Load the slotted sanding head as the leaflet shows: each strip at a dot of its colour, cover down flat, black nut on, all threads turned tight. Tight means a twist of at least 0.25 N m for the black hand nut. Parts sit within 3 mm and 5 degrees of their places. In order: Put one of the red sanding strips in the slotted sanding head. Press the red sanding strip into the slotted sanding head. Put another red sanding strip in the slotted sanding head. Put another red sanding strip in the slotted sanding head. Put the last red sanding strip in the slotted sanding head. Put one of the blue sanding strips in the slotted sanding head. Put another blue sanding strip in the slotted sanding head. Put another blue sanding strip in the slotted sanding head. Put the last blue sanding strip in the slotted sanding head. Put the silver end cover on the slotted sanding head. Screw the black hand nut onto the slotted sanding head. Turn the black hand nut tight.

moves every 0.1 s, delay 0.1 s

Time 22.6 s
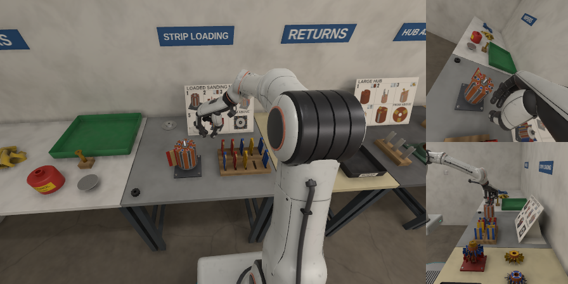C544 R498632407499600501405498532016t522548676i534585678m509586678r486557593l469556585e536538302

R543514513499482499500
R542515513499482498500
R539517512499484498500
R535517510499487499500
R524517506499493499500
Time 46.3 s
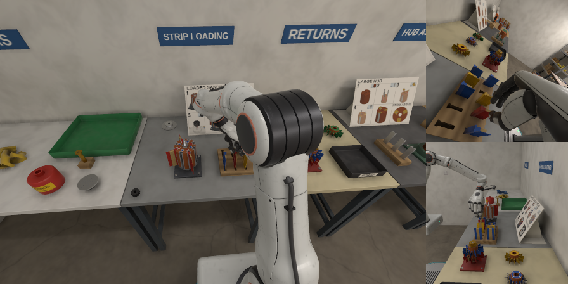C544 R529647394500600500600500490017t521547676i534586678m509585678r486557594l470556584e525539303

R500500499
hold
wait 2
R501505499
R501512500
R501517499
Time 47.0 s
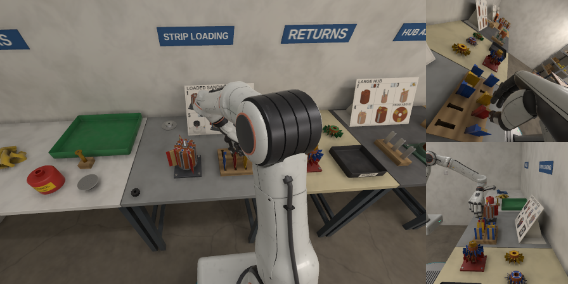C544 R529649394500600500600500490017t521547676i534586678m509585678r486557594l470556584e525540303

R501517499
R501513499
R501508499
hold
hold
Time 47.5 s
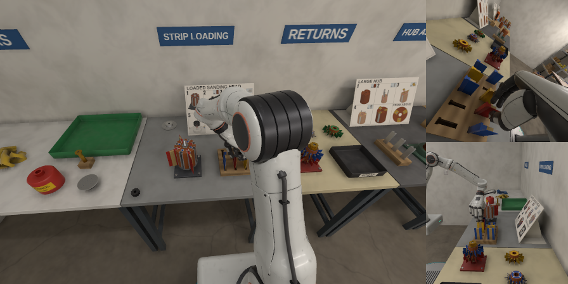C544 R529656394500600500600500490017t521547676i534586678m509585678r486557594l470556584e524541307

hold
R501500499t500505500i500495500m500495500
R501501499
Ri500495500m500495500
Rt500504500i500495500m500495500
Rt500504500i500495500m500495500
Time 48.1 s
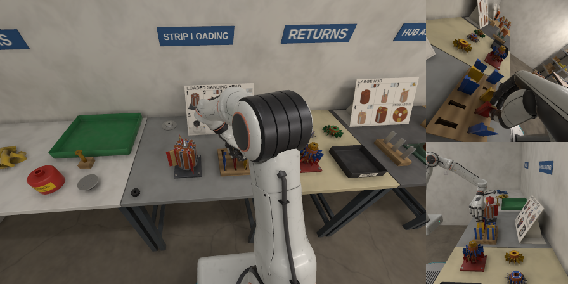C544 R529656394500600500600500490008t522552676i534581678m509580678r486557594l470556584e524542307

Rt500504500i500494500m500495500
R500498499t500505499i499497499m500498499
R500489499t501514495i498494497m499495497r500500496l500500497
R501478499500499500500t502524491i497490495m499491495l501500496
R501471499500494500500t503524490i497488495m499490494r500500496
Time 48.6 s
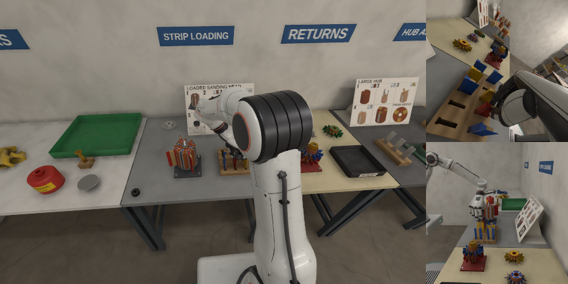C544 R529655394500600500600500490002t521554677i534578678m509577678r486557593l470556584e524541306

R501469499500489500500t503524491i497486495m499489495r500500496l501501496
R500471499500485499500t503523491r500500496
R500474499500483499500r500501496l501501497
R500476499500481499500r500501496l500501497
R499475499500481500500
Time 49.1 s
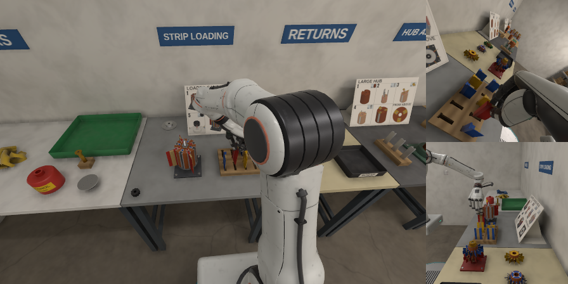C544 R529640394501600500599499512000t521555676i533578678m508575677r486557586l470557578e527536295

R497475500500481500500r499501496l500501497
R496475500501482499500
R495476501501482499500r499501497l500501497
R493477501500481500500
R491477502500481500500r500502498
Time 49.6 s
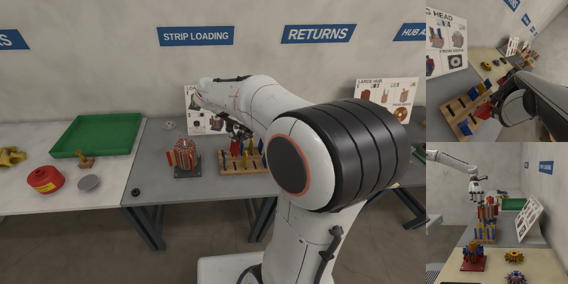C544 R527627395503600501589497546000t521555676i533578678m508575677r486558581l470559574e531531282

R489478503501481500500
R486481503501482500500
R484483504501481500500
R482485505501481500500
R481488505501481501500
